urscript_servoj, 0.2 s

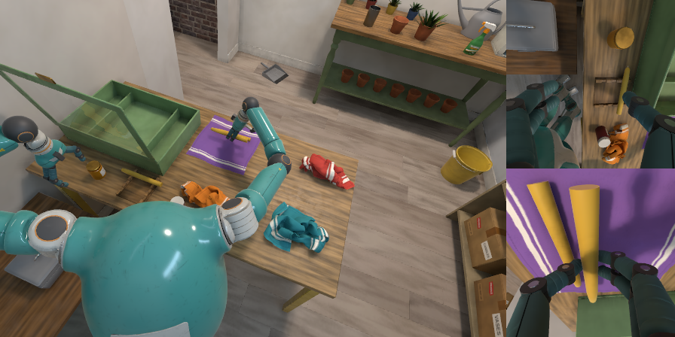R joints 73 56 -29 70 78 -88 -129, 633 -290 52, 15 30 -94, -87 50 2, 15, tips 0 -17 145, 12 15 146, -12 16 147. L joints 118 109 -71 135 -65 88 24, 347 297 233, 12 -7 -99, 86 -49 14, 84, tips 0 52 146, 12 -50 147, -12 -50 147. Torso joints 417. Base. Camera -241 -169 1021, 56 -16 -81, -15 -98 9
servoj([1.2763, 0.9694, -0.5139, 1.2235, 1.3657, -1.5407, -2.2500]) # right
rq_move(224) # right
set_thumb([0.000, -0.017, 0.145]) # right
set_index([0.012, 0.015, 0.146]) # right
set_middle([-0.012, 0.016, 0.147]) # right
servoj([2.0617, 1.9105, -1.2420, 2.3607, -1.1346, 1.5306, 0.4261]) # left
rq_move(84) # left
set_thumb([0.000, 0.052, 0.146]) # left
set_index([0.012, -0.050, 0.147]) # left
set_middle([-0.012, -0.050, 0.147]) # left
set_torso([0.417])
set_base([0.000, 0.000, 0.0000])

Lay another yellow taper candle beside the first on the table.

servoj([1.2581, 0.9610, -0.5171, 1.2210, 1.3571, -1.5204, -2.2566]) # right
rq_move(254) # right
set_thumb([0.000, -0.004, 0.140]) # right
set_index([0.012, 0.005, 0.143]) # right
set_middle([-0.012, 0.004, 0.143]) # right
set_base([0.000, 0.000, 0.0001])
